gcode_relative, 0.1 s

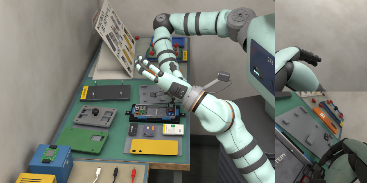R 317 -273 35, -3 -10 -99, -33 -94 10, 7, tips 15 25 91, 15 51 92, 5 37 54. L 483 128 452, 16 -97 17, -89 -22 -39, 81, tips 13 10 103, 18 -89 104, 3 -89 105. Base. Camera 684 901 872, -16 -83 -53, -98 22 -4

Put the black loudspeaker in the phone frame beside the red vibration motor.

T1 G91 G1 X0.2 Y0.0 Z-4.2 A-0.3 B-1.3 C0.1 S0.0
